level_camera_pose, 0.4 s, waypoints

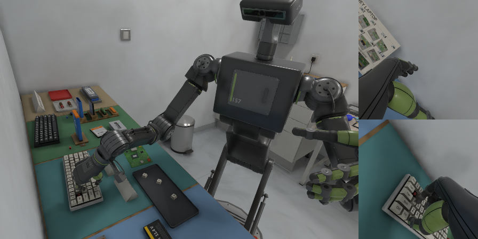R -269 582 568, -10 91 39, -86 11 -49, 18, tips 14 24 125, 15 70 126, 6 44 74, -10 40 66, -22 39 59. L 230 200 293, -96 17 22, 20 -14 97, 96, tips 15 12 123, 21 -106 124, 4 -106 125, -13 -107 122, -28 -104 102. Base. Camera 633, 4 46 89, 100 -8 0
R433645392490591539414511451018t500500500i500500500m500500500r500500500l500500500 L557550323404517522520486597096t500500500i500500500m500500500r500500500l500500500 B500500500

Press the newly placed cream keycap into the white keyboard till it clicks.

R433650392490591539414511451018 L558550323
